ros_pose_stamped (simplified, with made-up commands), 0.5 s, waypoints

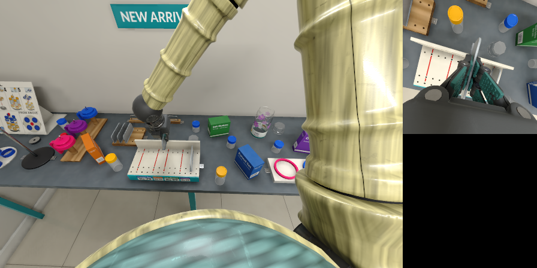R 611 12 184, 36 -10 -93, -29 -96 -1, 3. Base. Camera 127 -22 682, 66 -18 -73, -26 -96 0
pose: {position: {x: 0.6108, y: 0.0125, z: 0.1843}, orientation: {x: 0.971, y: -0.144, z: 0.190, w: 0.024}}
gripper: {position: 0.0030}
base: {forward: 0.0000, left: 0.0000, turn_left: 0.000}

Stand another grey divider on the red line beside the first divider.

pose: {position: {x: 0.5547, y: -0.0375, z: 0.1117}, orientation: {x: 0.971, y: -0.145, z: 0.187, w: 0.027}}
gripper: {position: 0.0000}
base: {forward: 0.0002, left: 0.0000, turn_left: 0.000}
